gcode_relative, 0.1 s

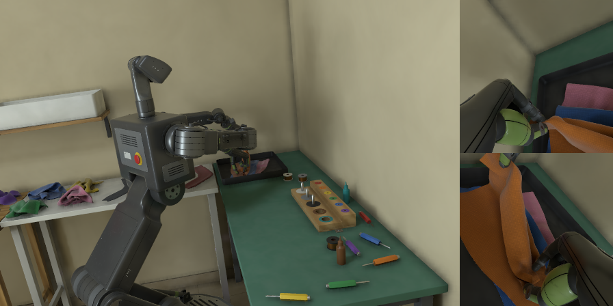R 535 109 27, 0 3 -100, 95 -30 -1, 11, tips 15 27 124, 15 64 126, 6 44 74, -10 40 66, -22 39 59. L 673 212 104, 7 -5 -100, -98 20 -8, 0, tips 16 -39 125, 19 -52 126, 6 -45 62, -10 -43 56, -22 -42 51. Base. Camera -655 -1244 663, 62 73 -29, 74 -67 -12

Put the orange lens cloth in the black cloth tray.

T1 G91 G1 X0.0 Y0.0 Z0.0 A0.0 B0.0 C0.0 S5.0
T1 M100 (thumb) 0.0 2.3 0.1
T1 M100 (index) 1.1 -2.0 0.0
